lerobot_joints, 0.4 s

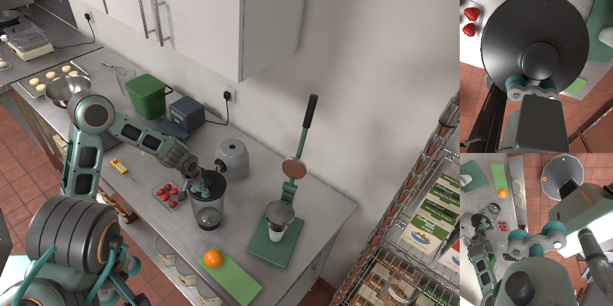R joints 168 8 57 67 -24 -108 108, 323 -7 705, -5 16 -99, -51 -85 -12, 40. L joints 170 29 -30 124 16 -16 12, 393 515 243, 22 11 -97, 83 -54 13, 0. Torso joints 789. Camera 485 -211 1181, 1 70 -71, 100 -2 0
{"right_j1.pos": 167.8, "right_j2.pos": 8.0, "right_j3.pos": 57.0, "right_j4.pos": 67.2, "right_j5.pos": -24.1, "right_j6.pos": -107.8, "right_j7.pos": 108.4, "right_grip.pos": 100, "left_j1.pos": 169.8, "left_j2.pos": 28.7, "left_j3.pos": -29.6, "left_j4.pos": 124.3, "left_j5.pos": 16.3, "left_j6.pos": -16.1, "left_j7.pos": 12.3, "left_grip.pos": 0, "t1.pos": 789.3}

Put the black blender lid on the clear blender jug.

{"right_j1.pos": 167.9, "right_j2.pos": 8.3, "right_j3.pos": 56.9, "right_j4.pos": 67.5, "right_j5.pos": -24.3, "right_j6.pos": -107.7, "right_j7.pos": 108.3, "right_grip.pos": 100, "left_j1.pos": 170.1, "left_j2.pos": 28.5, "left_j3.pos": -30.0, "left_j4.pos": 125.2, "left_j5.pos": 15.9, "left_j6.pos": -14.6, "left_j7.pos": 12.7, "left_grip.pos": 0, "t1.pos": 789.3}
